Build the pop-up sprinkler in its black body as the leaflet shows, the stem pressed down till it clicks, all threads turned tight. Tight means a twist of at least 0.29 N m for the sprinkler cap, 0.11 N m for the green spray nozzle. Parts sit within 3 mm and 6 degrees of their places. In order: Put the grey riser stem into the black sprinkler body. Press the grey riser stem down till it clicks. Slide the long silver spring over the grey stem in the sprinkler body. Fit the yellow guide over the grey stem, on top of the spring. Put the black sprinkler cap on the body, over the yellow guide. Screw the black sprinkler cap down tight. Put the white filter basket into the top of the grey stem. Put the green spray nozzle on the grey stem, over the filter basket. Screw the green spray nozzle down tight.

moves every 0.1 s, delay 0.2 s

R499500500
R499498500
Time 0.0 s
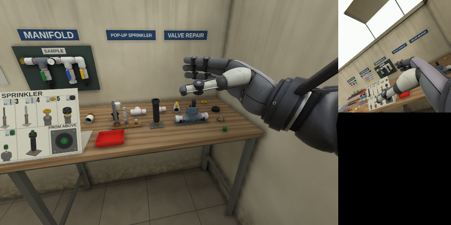C527 R507513307401500514513481597081t513490603i518589604m503590605r489590602e601555244 E505527

R499494500e500495500
R499487500e500488500
R498480500e500480500
R498474500e500475500
R498468500e499471501
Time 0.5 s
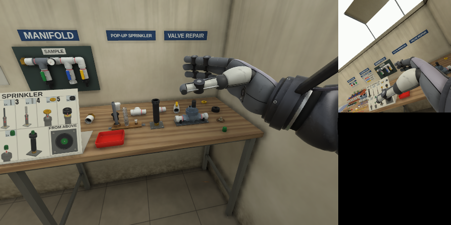C527 R507512307401500514513481597081t513490603i518589604m503590605r489590602e601554244 E505527

R499467500e499470501
R499467500e499470500
R499470500e500472500
R499471500e500472500
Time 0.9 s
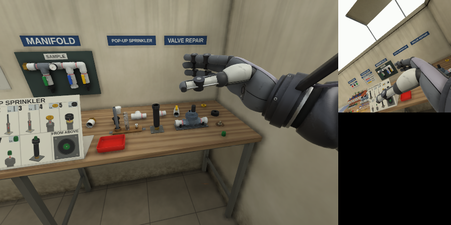C527 R507511307401500514513481597081t513490603i518589604m503590605r489590602e601553244 E505527

R499471500e500472500
R498472500e500472499
R498473500e500473499
R498475500e500474500
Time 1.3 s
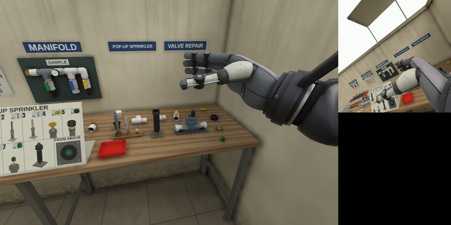C527 R507511307401500514513481597081t513490603i518589604m503590605r489590602e601553244 E505527

R499474500e501474500
R499473500e501473500
R499470500e500471500
R499471500e500471500
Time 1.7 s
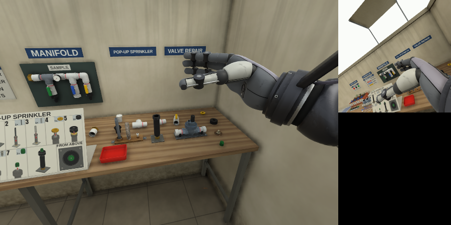C527 R507511307401500514513481597081t513490603i518589604m503590605r489590602e601553244 E505527

R498470500e500471500
R498472500e500472500
R498472500e500472500
R499473500e501473499
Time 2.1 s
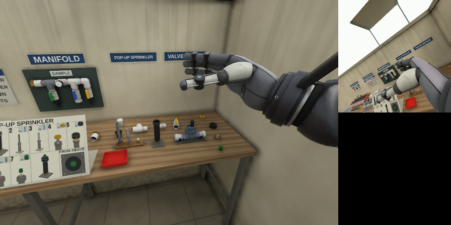C527 R507511307401500514513481597081t513490603i518589604m503590605r489590602e601553244 E505527

R499477500e502474499
R499482500e502480498
hold
hold
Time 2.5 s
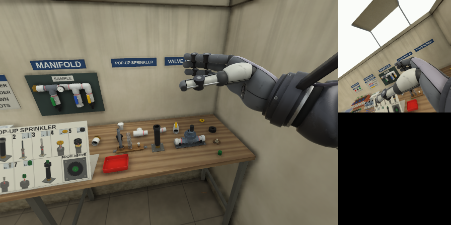C527 R507512307401500514513481597081t513490603i518589604m503590605r489590602e601554244 E505527

hold
hold
hold
E499501
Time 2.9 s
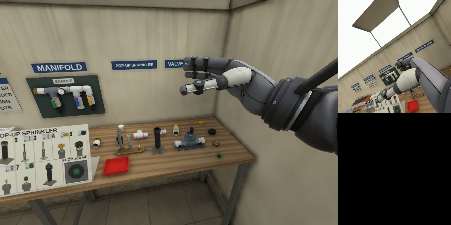C527 R507512307401500514513481597081t513490603i518589604m503590605r489590602e601555244 E505527

E492517
E478545
E462576
E452595
E453594
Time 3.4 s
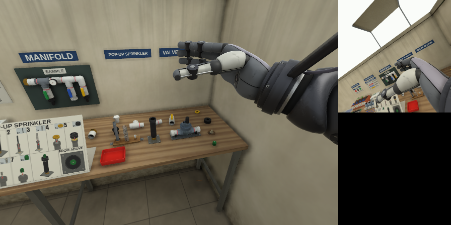C535 R501509308400500507506481598081t513490603i518589604m503590605r489590602e600551252 E501535

E465570
hold
hold
hold
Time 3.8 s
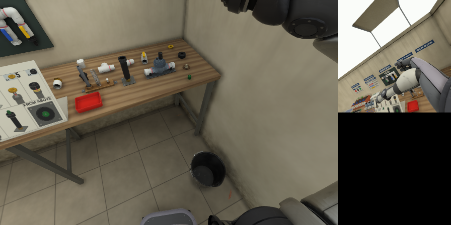C555 R488502311400500490490481598081t513490603i518589604m503590605r489590602e594545272 E491554

hold
hold
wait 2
B504499502
B514496507
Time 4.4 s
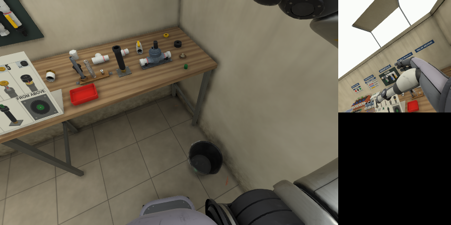C556 R487502311401500489489481598081t513490603i518589604m503590605r489590602e594544273 E491555

B528492514
B541488521
B551485526
B556483528
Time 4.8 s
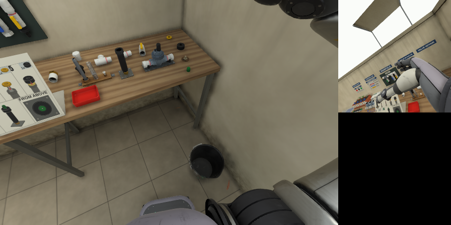C555 R487502312401500489489481598081t513490603i518589604m503590605r489590602e594545275 E491555

B558483529
B556484529
B550486526
B540489521
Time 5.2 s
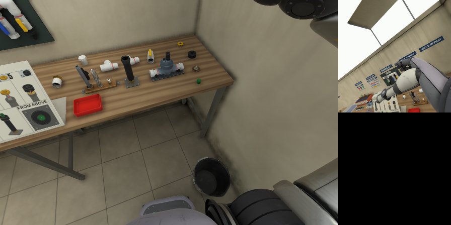C556 R487502311401500489489481598081t513490603i518589604m503590605r489590602e594544273 E491555

B528492515
B514496508
hold
B500500500
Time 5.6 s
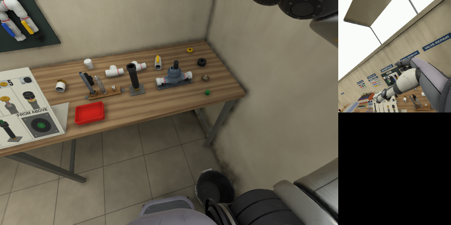C556 R487502311401500489489482598081t513490603i518589604m503590605r489590602e594544271 E491555

B501499500
B503499501
B504499502
B505499502
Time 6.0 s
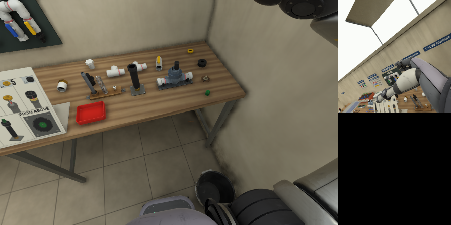C556 R487502311401500489489481598081t513490603i518589604m503590605r489590602e594544273 E491555

B506498503
B506498503
B507498503
B507498504
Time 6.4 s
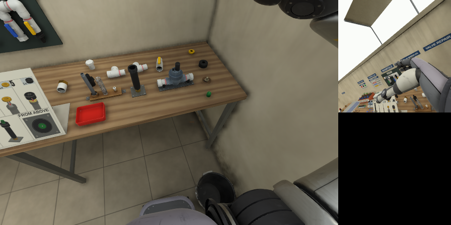C556 R487502311401500489489481598081t513490603i518589604m503590605r489590602e594544273 E491555

B508497504
B509497504
B509497505
B509497505
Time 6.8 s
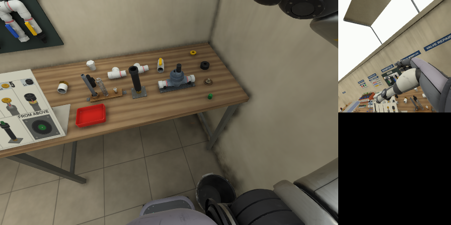C556 R487502311401500489489481598081t513490603i518589604m503590605r489590602e594544273 E491555

B510497505
B511497505
B510497506
B510497506
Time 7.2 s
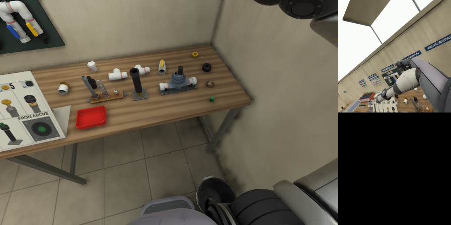C556 R487502311401500489489481598081t513490603i518589604m503590605r489590602e594544273 E491555

B510497505
B511497505
B510497505
B510497505
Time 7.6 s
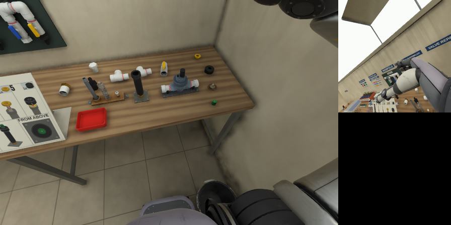C556 R487502311401500489489481598081t513490603i518589604m503590605r489590602e594544273 E491555

B510497505
B510497505
B509497505
B508497504
